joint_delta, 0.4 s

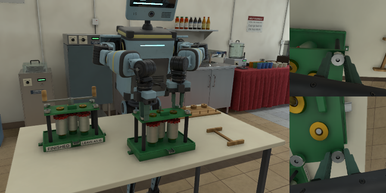R joints 98 27 -97 52 94 -84 -71, 609 -271 191, 0 0 -100, 99 11 0, 28. L joints 100 -5 -99 55 -84 83 49, 520 -52 191, 0 1 -100, 18 98 1, 28. Torso joints 512. Base. Camera 1469 -644 540, -88 38 -27, 40 92 1

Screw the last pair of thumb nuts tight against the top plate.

R502504492505506504984472 L493507512509490502075472
